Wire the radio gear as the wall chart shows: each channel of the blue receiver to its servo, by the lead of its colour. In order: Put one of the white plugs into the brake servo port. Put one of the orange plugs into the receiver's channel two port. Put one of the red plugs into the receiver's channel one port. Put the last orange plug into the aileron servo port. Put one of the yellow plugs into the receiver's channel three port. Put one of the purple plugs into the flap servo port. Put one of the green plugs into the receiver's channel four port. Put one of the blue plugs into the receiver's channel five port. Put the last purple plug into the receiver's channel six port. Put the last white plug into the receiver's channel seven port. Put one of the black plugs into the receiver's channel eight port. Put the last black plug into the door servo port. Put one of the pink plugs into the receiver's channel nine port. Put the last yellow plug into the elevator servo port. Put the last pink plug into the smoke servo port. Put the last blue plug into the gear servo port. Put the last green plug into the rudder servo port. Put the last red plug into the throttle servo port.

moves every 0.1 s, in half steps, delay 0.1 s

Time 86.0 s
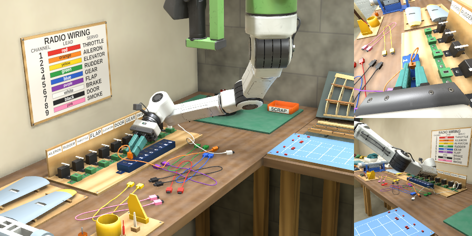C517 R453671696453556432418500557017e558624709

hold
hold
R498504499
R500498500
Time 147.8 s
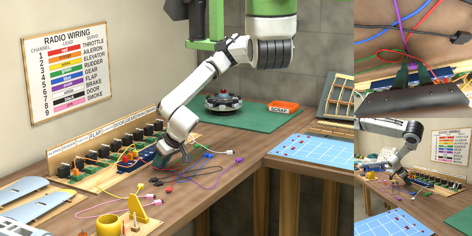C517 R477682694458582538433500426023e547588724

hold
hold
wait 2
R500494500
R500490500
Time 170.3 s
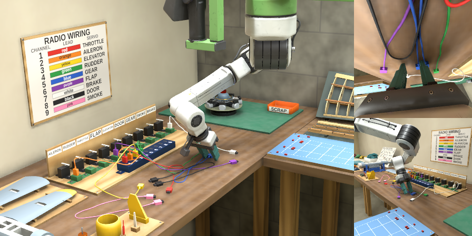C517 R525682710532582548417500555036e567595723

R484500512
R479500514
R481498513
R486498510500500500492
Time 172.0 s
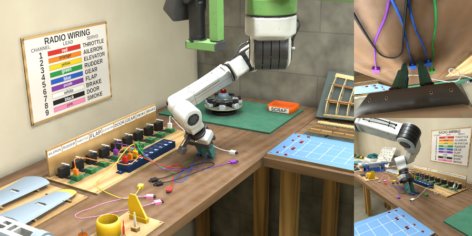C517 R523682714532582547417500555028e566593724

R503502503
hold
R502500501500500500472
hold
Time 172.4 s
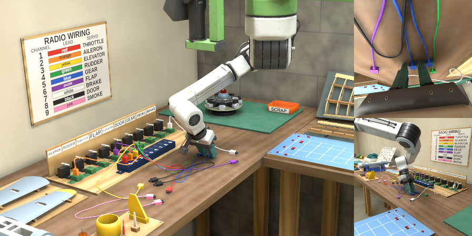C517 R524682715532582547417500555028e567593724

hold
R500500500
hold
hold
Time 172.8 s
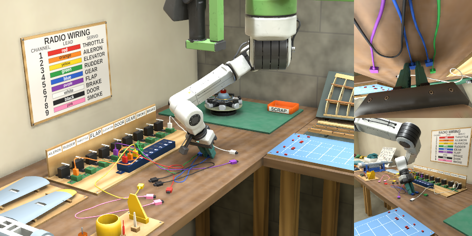C517 R524682715532582547417500556017e567592724

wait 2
R500490500
R499476497e510490503
R495456494497500503500
R488438490494500505500
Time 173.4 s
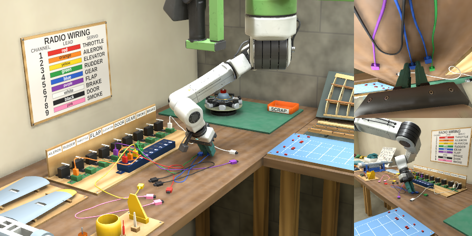C517 R524679715532582547417500555017e568592724

R479420481489502507500
R466408468482502511500e517456507
R452410454471500518500e522470503
R436422443466500523500e516488501
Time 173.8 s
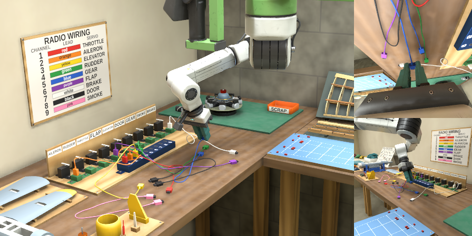C517 R518661709525589538417500556017e571583726

R423438432460502527500e507512498
R415454430455500530500
R412470446450500533500
R409484468447502536500
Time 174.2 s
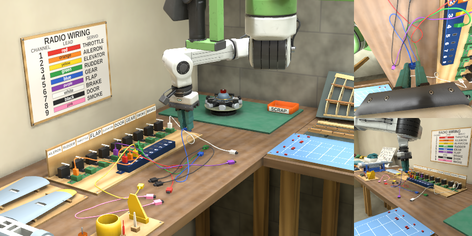C517 R501649695506599508417500556017e572584725

R410500501446502538500
R411514531446500538500e520594470
R415526558446500540500e505602464
R419534571446502540500e485598462
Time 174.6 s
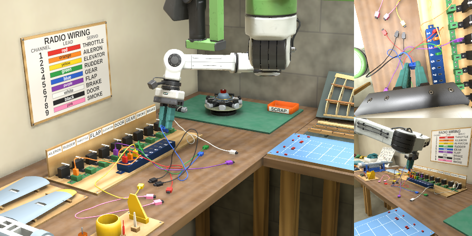C517 R482649697480593469417501556017e576599721

R429544572449502537500e463588463
R439550561455502532500
R457550543465502527500
R473546527473502521500
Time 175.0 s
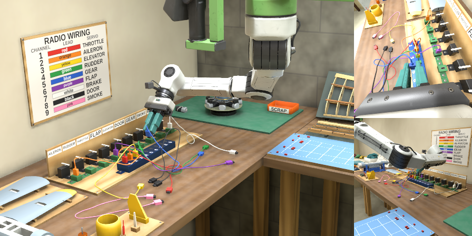C517 R467659713458565437417500556017e566619713

R485536514484502512500
R492526506492500504500
R497514501497500501500
R500506500
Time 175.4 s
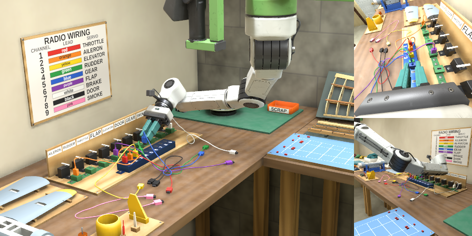C517 R465664715454557432417500556017e562623710

hold
hold
hold
hold
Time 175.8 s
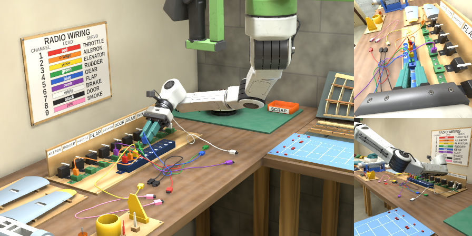C517 R465665715454557432418500557017e562623710

hold
R503510497505500506500
R506520495509500511500
R506524495509500513500
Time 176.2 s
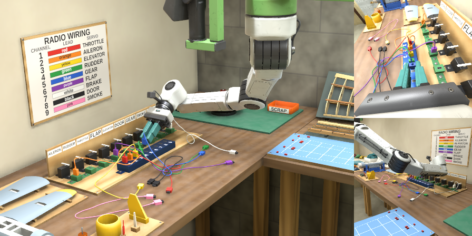C517 R465666714452558434418497556017e562624710

R505522497507500513500
R503516497
R505508497
R503504497499500497500
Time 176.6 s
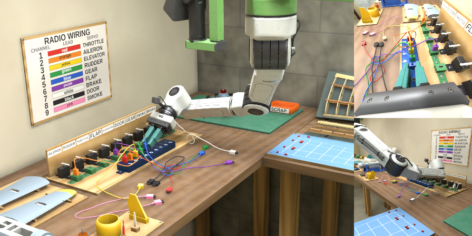C517 R466670714448557436418489556017e566628707

R503504497496500492500
R500506500491500487500
R497508501490500484500
R497510501495500488500
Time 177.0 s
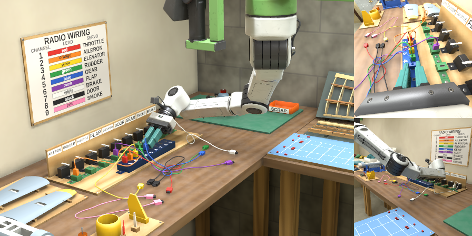C517 R466670714451556433418496557017e564627707

R500514500500500494500
R500516500
R500518500
hold
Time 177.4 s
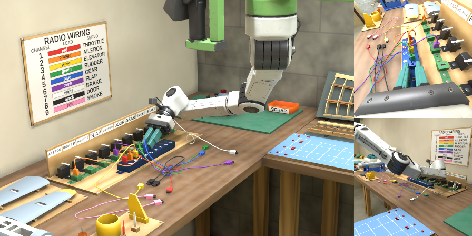C517 R466672714453556432418500557017e562626708

hold
R500504500
R500498500
hold
hold
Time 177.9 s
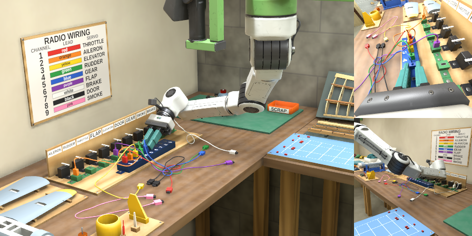C517 R466672714453557432418500557017e561626708

hold
hold
R500496500
hold
hold
R500500500
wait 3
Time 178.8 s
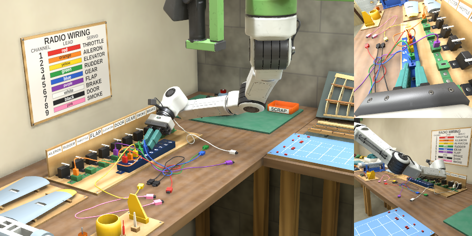C517 R466672714453557433418500557017e561626708

R500500500500500500511
hold
hold
hold
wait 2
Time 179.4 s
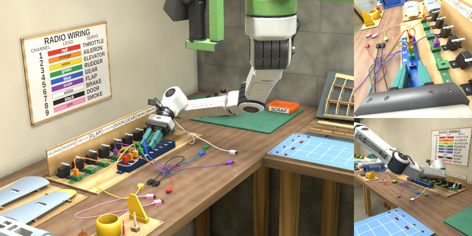C517 R466672714453557433418500557028e561626708

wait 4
R501500498
hold
hold
R507488511
R516476522
R529460534503500499500
R541448538505502497500
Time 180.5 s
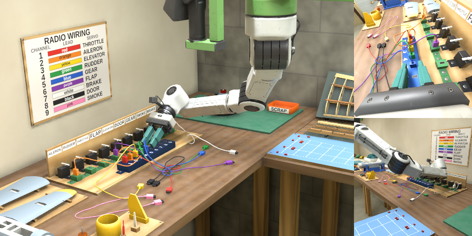C517 R468670716453557433418500557028e562625709

R556438530511508493500
R568440517517514484500
R579454495526520477500
R583468475534524471500
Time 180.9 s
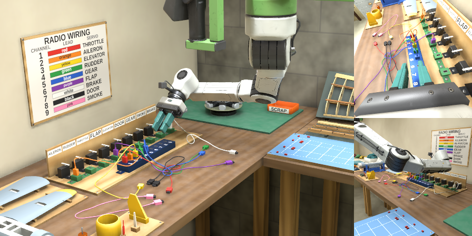C517 R481656722454568443423500563028e582617712

R585484461537528463500
R586496458538530459500
R584504459535532454500
R582506458534532452500e526436517
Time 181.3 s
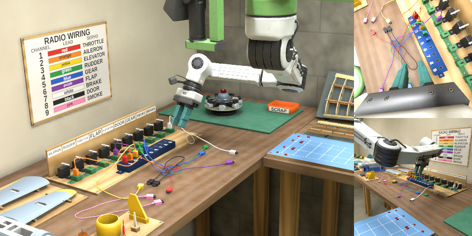C517 R497654715464589471436500577028e598609711

R582508458531532449500e499442523
R584512459527532448500e481448528
R584522459524530449500e467464525
R579532460520528450500e457480524
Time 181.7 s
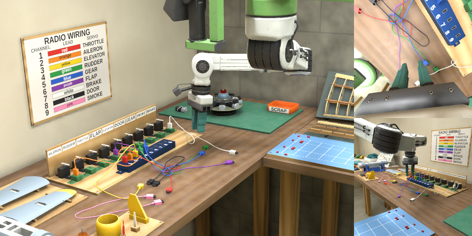C517 R516656706496600498457500590028e600596715

R569538465514524456500e451478524
R557542472511520466500e456478522
R542536479507512477500e464480516
R525526487502506486500e475480513
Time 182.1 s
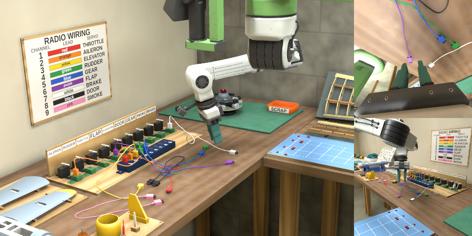C517 R531664698527596508474500597028e592591720

R513514493
hold
R500500500500500500500
hold
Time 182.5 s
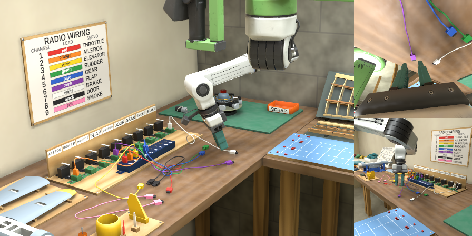C517 R534667697533594508477500597028e589589721

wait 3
R506512502503498490500
R514528502505496478500
R520544504507494471500
R521552507509492469500
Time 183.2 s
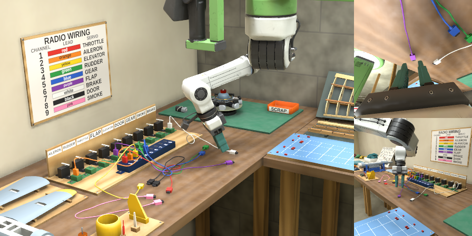C517 R536670697540591510475500597028e584590722

R515548505507494477500
R508538502504496487500
R503524499
R501512498
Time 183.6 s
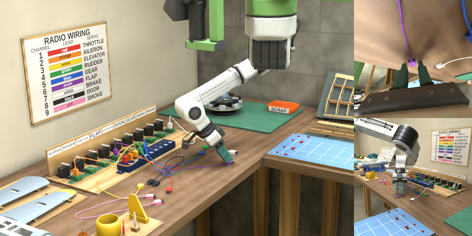C517 R539681698555582517471500596028e573597722

R500504500
hold
hold
R500500500500500500472
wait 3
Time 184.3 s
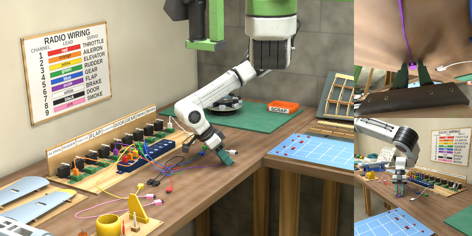C517 R539682698555582517471500596028e572597722

hold
R500500500
hold
hold
R500490500
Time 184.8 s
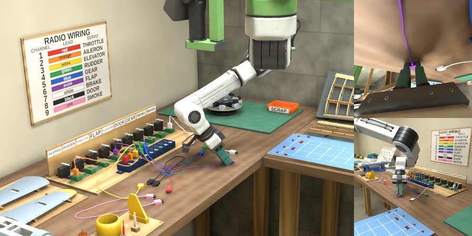C517 R539682698555582517471500596017e572597722

R498478499
R492458500499496504500e494456513
R484442497498492508500e491438516
R468426496493486515500
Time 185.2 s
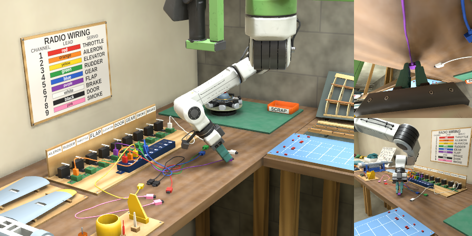C517 R538676698553583518469500595017e571589725

R450418493491478522500
R431422491486470531500
R414434488480464538500
R399450488473462540500e525486499
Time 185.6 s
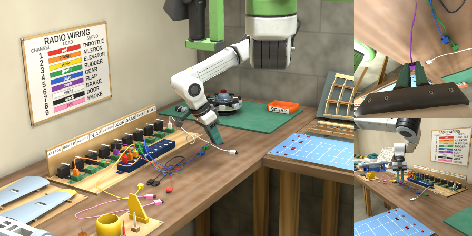C517 R528661697536591519455500589017e573579726

R392464490468462542500
R391478502464464543500
R393486515459468544500
R400498534455474545500
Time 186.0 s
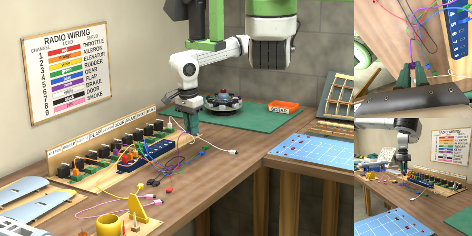C517 R502652695500600498429501571017e579582725

R406506555453480544500e526596477
R412516569449486543500
R420526576448492540500
R429534572450494539500
